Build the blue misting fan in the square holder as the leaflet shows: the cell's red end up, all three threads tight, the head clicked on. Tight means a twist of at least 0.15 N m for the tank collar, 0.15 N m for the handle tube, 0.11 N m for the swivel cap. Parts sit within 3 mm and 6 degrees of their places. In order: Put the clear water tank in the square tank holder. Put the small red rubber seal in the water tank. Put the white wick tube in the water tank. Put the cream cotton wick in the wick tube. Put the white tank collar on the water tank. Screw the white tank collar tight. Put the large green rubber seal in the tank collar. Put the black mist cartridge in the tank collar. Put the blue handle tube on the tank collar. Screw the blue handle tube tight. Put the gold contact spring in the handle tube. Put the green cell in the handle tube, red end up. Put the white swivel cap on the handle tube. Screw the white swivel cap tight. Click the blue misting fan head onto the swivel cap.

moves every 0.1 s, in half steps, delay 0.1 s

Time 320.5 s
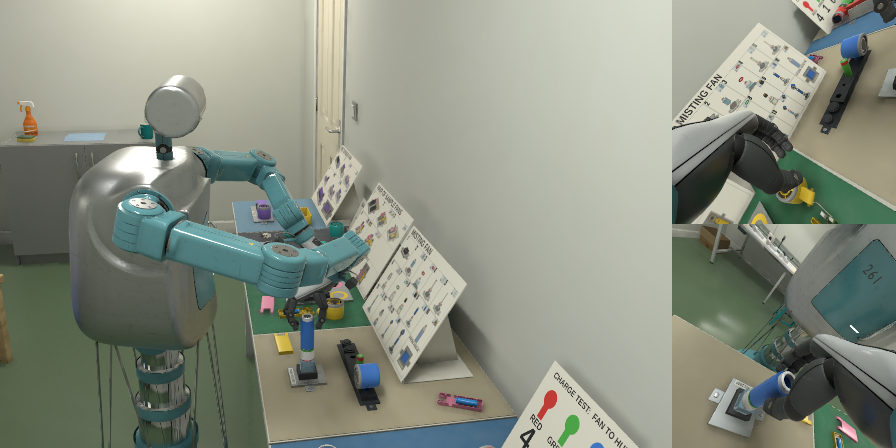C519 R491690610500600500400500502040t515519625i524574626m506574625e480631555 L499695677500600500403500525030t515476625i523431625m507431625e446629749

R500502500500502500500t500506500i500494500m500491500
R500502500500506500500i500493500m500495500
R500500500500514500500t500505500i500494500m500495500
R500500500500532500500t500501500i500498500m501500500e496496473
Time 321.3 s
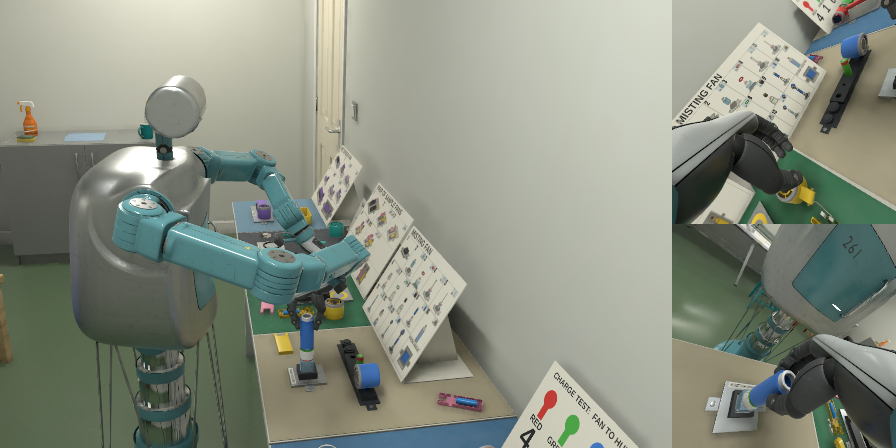C519 R491691610500600500411500546026t515526624i524567626m507566625e476632542 L499695677500600500403500525030t515476625i523431625m507431625e446629749

R499500498500604500500t506540482i497477492m499480491
R502500499500604500500t505538483i496478492
R502502499502602499500t504534486i496481493m499483493
R500502500502596499500t504528490i496484495m498486495
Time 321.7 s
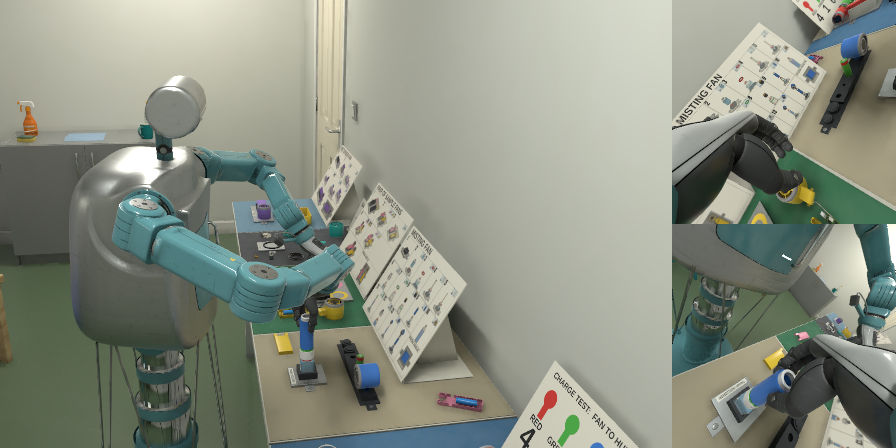C519 R491691610500600499467501594025t515527624i526566625m508566625e468631525 L499695677500600500403500525030t515476625i523431625m507431625e446629749

R497500499502590499500t504524492i497487496m498488496
R500502500499586498500t503520494i497488497m499490497
R500502500500586500500t503518495i497489497m500491497
R500502500500588500500t502516495i498490497m500492497
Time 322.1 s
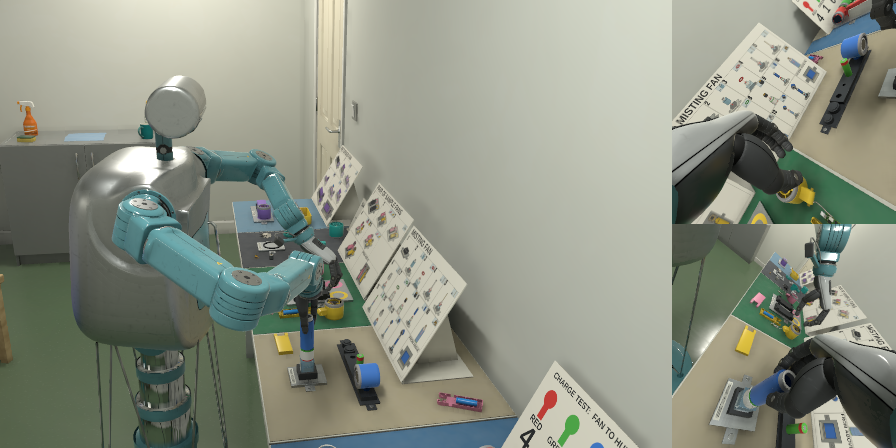C519 R491691610500600499530501595025t516526624i525567626m506566625e464631519 L499695677500600500403500525030t515476625i523431625m507431625e446629749

R500502500502594499500t502517495
R501502502501602497500t502520494i498488497m500490497
R502500499499606498500t503529490i497484495m500487495
R502500499500604500500t504536486i497481493m500483493
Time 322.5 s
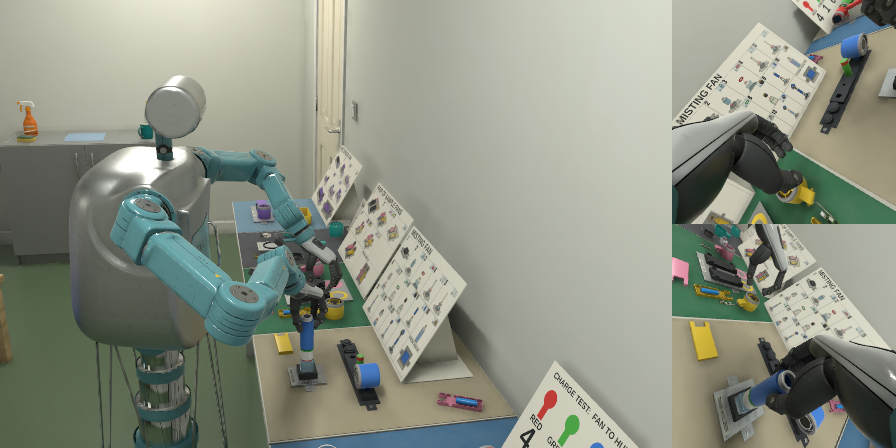C519 R491691610500600500578500562026t516525624i525566625m506566625e463639522 L499695677500600500403500525030t515476625i523431625m507431625e446629749

R500502500500604500500t504535486m500484493
R500500500497592499500
R498500501497556499500t504533487i496483494e512524558
Rt504531489i496484495m499486494
